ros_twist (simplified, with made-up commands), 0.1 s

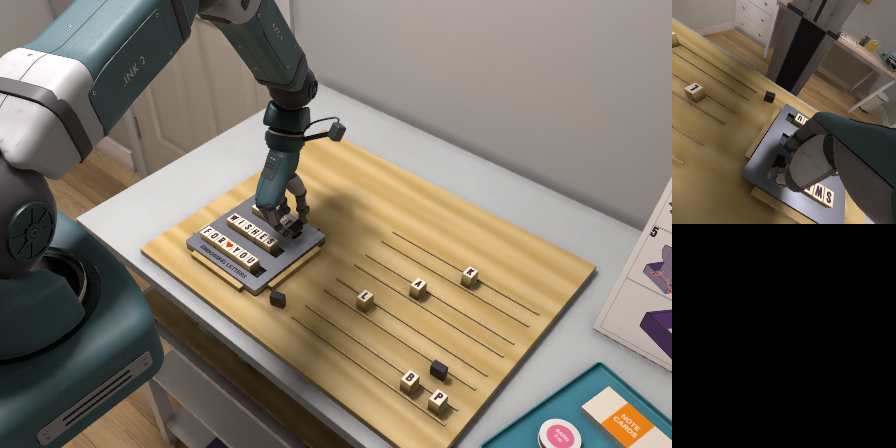R 527 137 858, 23 -20 -95, -97 3 -24, 8, tips 15 31 124, 15 64 125, 7 44 68. Base. Camera -41 -484 1627, 54 50 -68, 67 -74 -1

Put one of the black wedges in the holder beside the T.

twist: {linear: {x: -0.020, y: 0.010, z: -0.007}, angular: {x: 0.00, y: 0.00, z: 0.00}}
gripper: {position: 0.000}
thumb: {thumb_x: 0.000, thumb_y: 0.000, thumb_z: 0.000}
index: {index_x: 0.000, index_y: 0.000, index_z: 0.000}
middle: {middle_x: 0.000, middle_y: 0.000, middle_z: 0.000}
cmd_vel: {linear: {x: 0.000, y: 0.000}, angular: {z: 0.00}}
